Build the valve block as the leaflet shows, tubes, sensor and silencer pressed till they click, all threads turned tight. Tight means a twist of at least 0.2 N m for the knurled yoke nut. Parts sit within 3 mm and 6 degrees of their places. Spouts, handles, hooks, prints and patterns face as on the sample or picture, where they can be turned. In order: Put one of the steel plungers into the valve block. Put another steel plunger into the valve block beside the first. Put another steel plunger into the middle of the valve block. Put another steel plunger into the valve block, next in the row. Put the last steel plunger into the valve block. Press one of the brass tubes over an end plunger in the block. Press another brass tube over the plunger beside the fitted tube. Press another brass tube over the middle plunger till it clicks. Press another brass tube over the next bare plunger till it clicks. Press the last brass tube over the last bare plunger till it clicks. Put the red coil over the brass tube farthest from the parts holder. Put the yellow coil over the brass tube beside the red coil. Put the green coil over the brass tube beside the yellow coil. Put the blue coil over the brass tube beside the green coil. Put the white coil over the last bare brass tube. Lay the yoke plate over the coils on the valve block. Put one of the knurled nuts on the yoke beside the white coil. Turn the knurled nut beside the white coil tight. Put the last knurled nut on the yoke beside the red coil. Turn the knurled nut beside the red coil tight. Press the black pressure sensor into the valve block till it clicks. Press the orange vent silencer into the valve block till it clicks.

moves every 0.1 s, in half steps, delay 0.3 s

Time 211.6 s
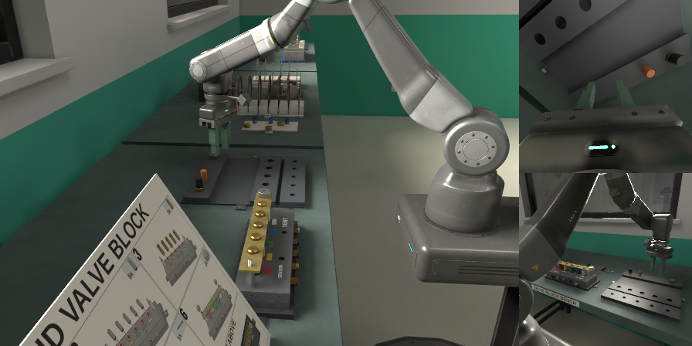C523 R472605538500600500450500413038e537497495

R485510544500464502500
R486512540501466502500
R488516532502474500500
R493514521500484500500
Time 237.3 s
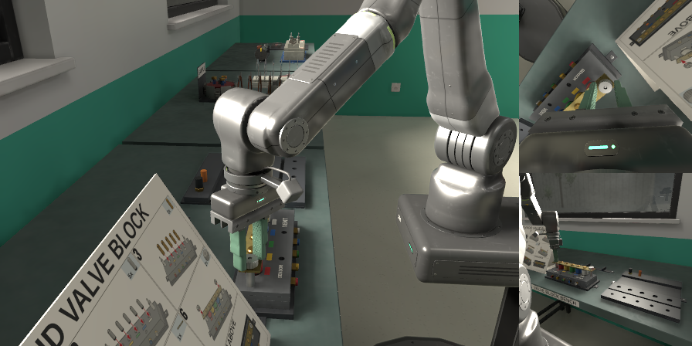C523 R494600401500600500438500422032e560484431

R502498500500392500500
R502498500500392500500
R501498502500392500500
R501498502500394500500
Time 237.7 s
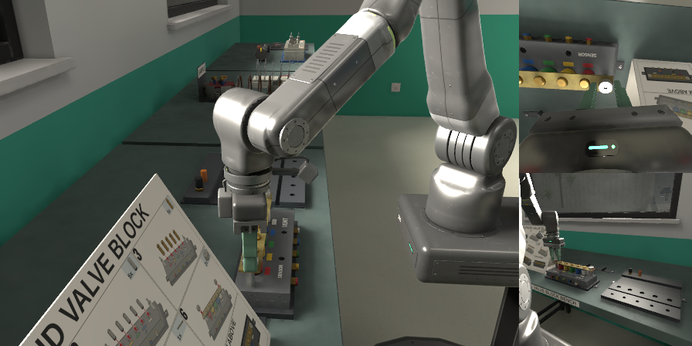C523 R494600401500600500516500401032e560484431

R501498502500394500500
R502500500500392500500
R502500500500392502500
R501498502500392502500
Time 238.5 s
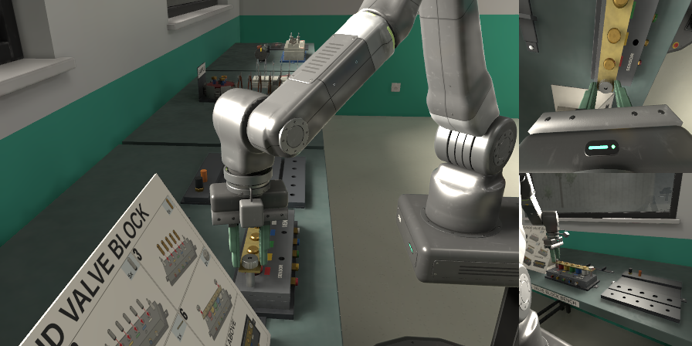C523 R494600400500600500599500513032e560484431

R501498502500394500500
R501498502500392500500
R501498502500398500468
R501498502500436502500
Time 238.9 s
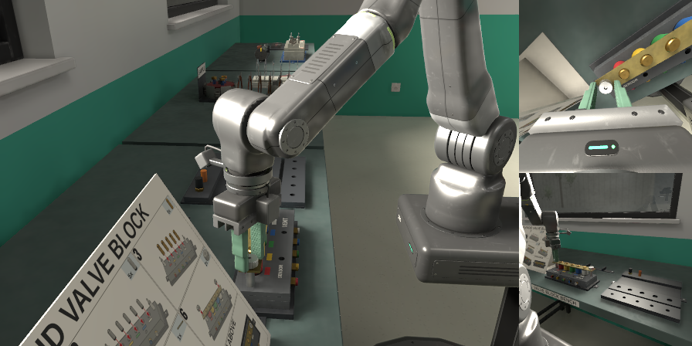C523 R494600400500600500549500587032e560484431

R502498500500474502500
R504498501500492500500
hold
hold
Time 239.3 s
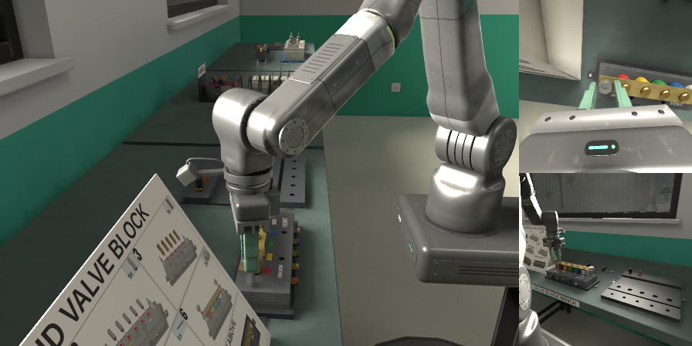C523 R494600401500600500482500598032e560484431

R501498502500546500500
R501498502498592500500
R501498502498606500500
R502498500498608500500
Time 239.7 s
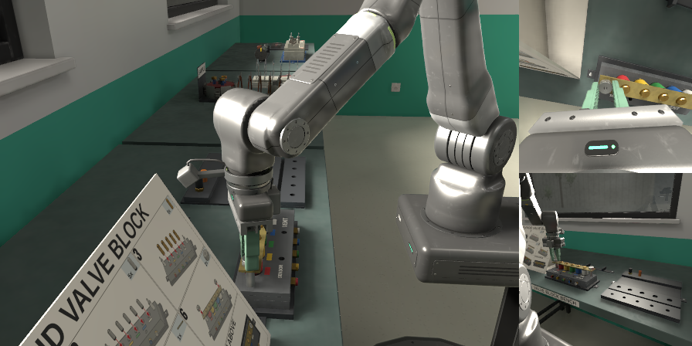C523 R494600400500600500479500598024e560484431

R502498500500608500500
R502498500500608500500
R502498500498608500500
R502498500498608500500
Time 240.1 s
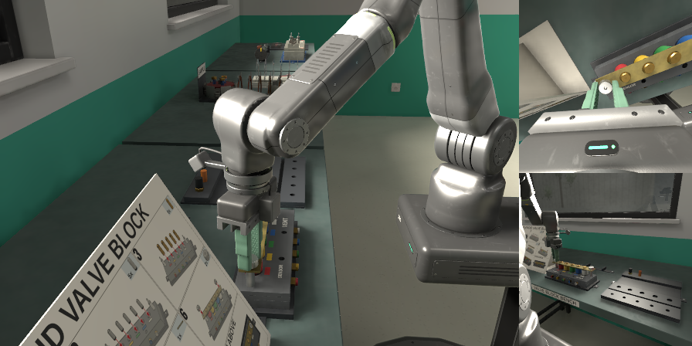C523 R494600401500600500552500586024e560484431

R502498500500608500500
R502498500500608500500
R502498500500608502500
R502498500500606502500
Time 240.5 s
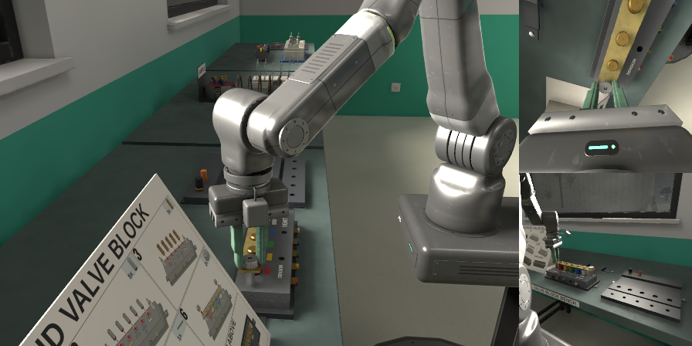C523 R494600401500600500598500520024e560484431

R502498500498606501500
R500498500498608501500
R500498500500608500500
R500498500500608500500
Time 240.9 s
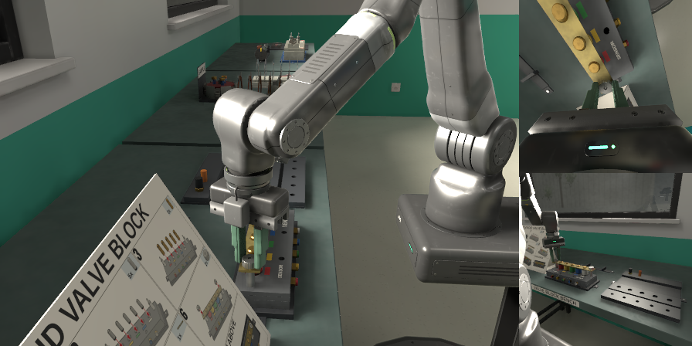C523 R494600401500600500581500442024e560484431

R500498502498608500500
R500498502498608501500
R500498502500608502500
R500498502500608502500
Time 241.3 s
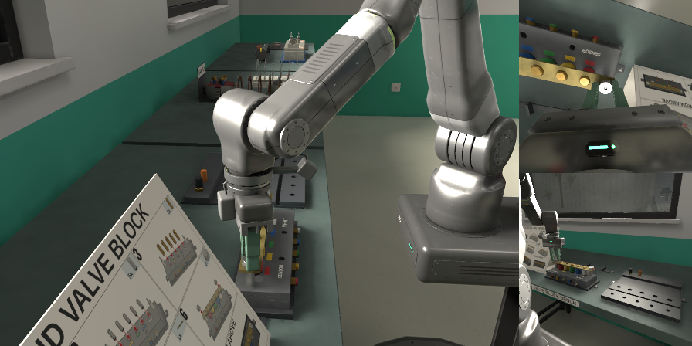C523 R494600401500600500512500401024e560484431

R501498502500608502500
R501498502500608502500
R501498502498608501500
R501498502498608501500
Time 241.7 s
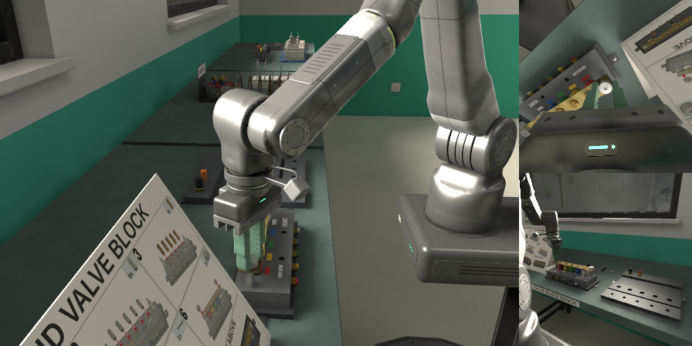C523 R494600400500600500435500424024e560484431

R501498502500606500500
R501498502500600500510
R501498502500566500508
R501498502500528500500
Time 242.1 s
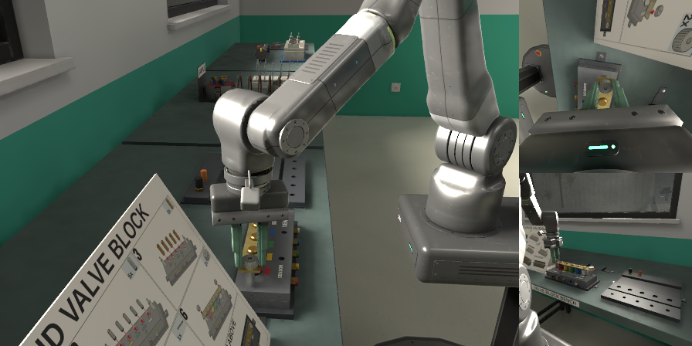C523 R494600400500600500400500497024e560484431

hold
hold
hold
hold
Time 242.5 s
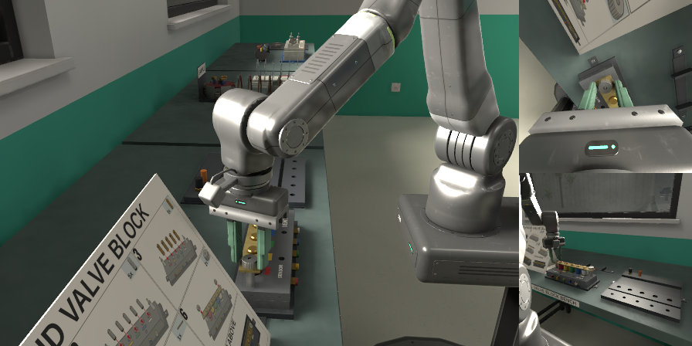C523 R494600401500600500411500546034e560484431

hold
R501498502500454500500
R501498502500408500500
R502498500500394500500
R502498500500392500500
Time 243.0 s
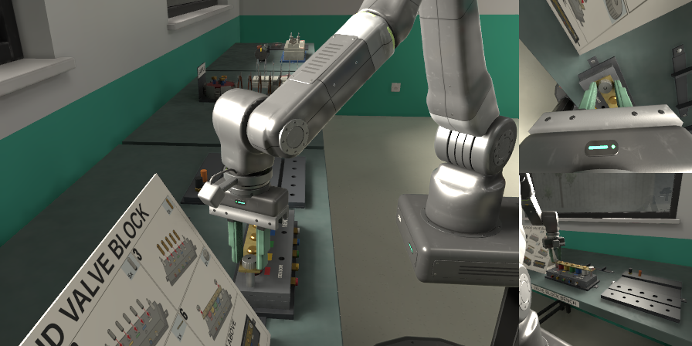C523 R494600401500600500411500546032e560484431

R501498502500392500500
R501498502500394500500
R502500500500394500500
R502500500500392500500
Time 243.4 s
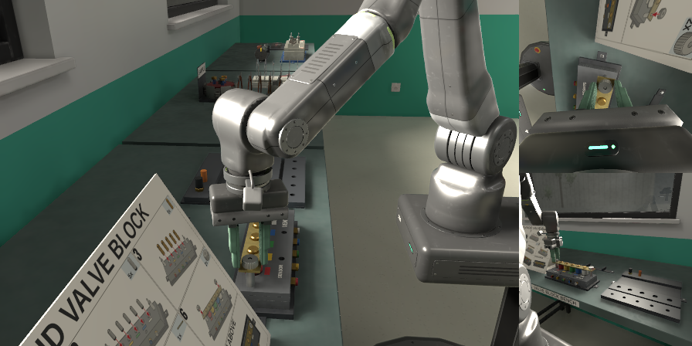C523 R494600400500600500404500472032e560484431

R501498502500392500500
R503498503500392502500
R503498503500392502500
R502498500500392500500
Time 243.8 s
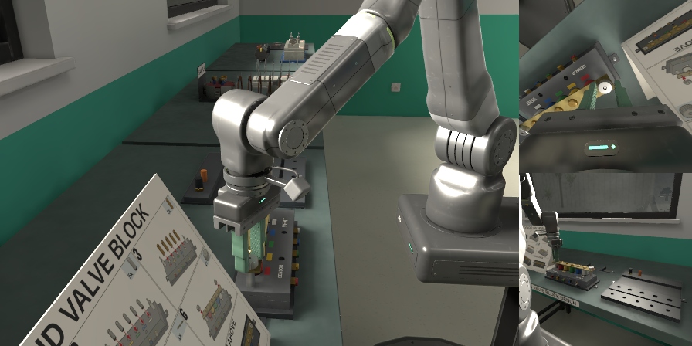C523 R494600400500600500455500411032e560484431

R502498500500392500500
R501498502502394500500
R501498502502394500500
R502498500500392500500
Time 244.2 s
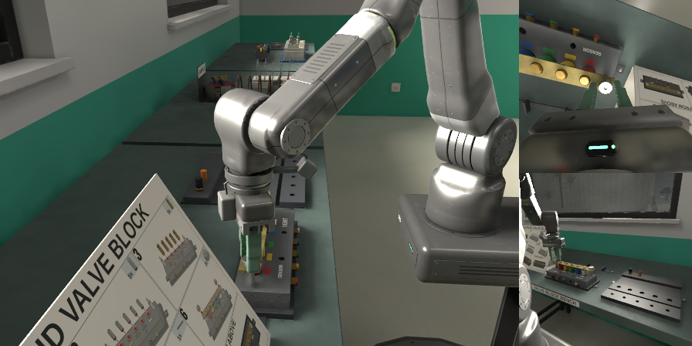C523 R494600400500600500536500407032e560484431

R501498502500392500500
R501498502500392500500
R501498502500392500500
R502498500500392500500
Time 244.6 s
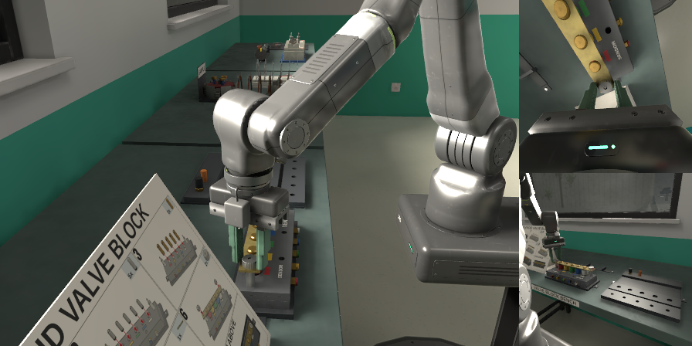C523 R494600400500600500593500463032e560484431

R502498500500392500500
R502498500500394502500
R501498502500394502500
R501498502500392500500
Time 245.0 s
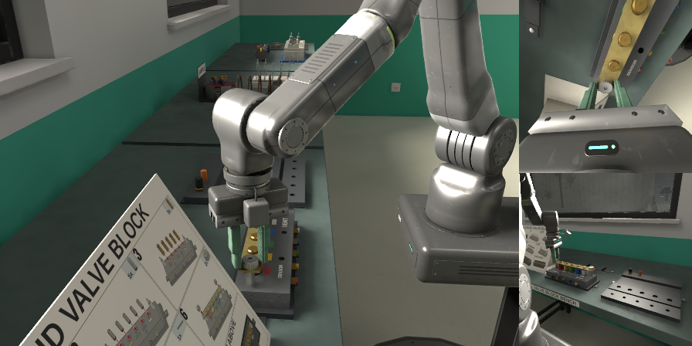C523 R494600401500600500590500543032e560484431

R501500502500392500500
R501500502500400500468
R501498502500436500500
R502498500500472502500
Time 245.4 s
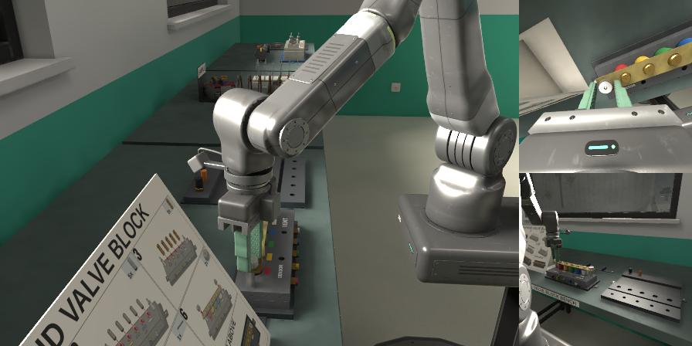C523 R494600400500600500530500595032e560484431

hold
hold
hold
R503498503500546500500
